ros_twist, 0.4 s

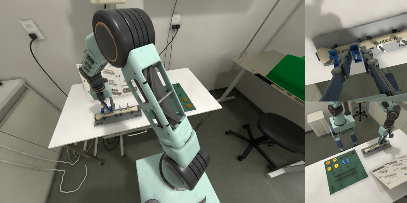R 463 286 872, 1 -1 -100, 0 -100 1, 27. Base. Camera -5 115 1421, 62 -16 -76, -26 -97 0

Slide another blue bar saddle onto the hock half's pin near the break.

twist: {linear: {x: -0.001, y: -0.003, z: 0.035}, angular: {x: 0.00, y: 0.00, z: 0.00}}
gripper: {position: 0.029}
cmd_vel: {linear: {x: 0.000, y: 0.000}, angular: {z: 0.000}}
